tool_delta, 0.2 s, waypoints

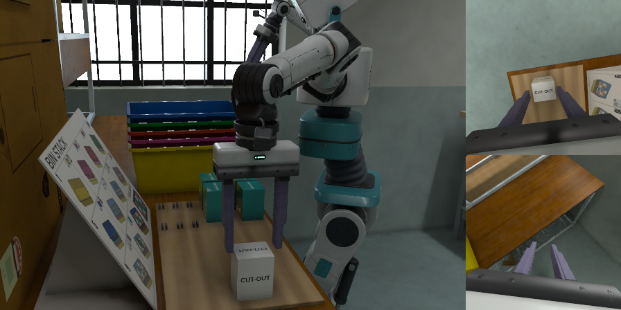R 74 122 1847, -45 89 6, 50 20 84, 38. L 40 328 651, 0 100 0, -98 0 -20, 70. Base. Camera 1330, 0 27 96, 100 -2 0

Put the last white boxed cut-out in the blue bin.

R500500500 L500500512499500500494
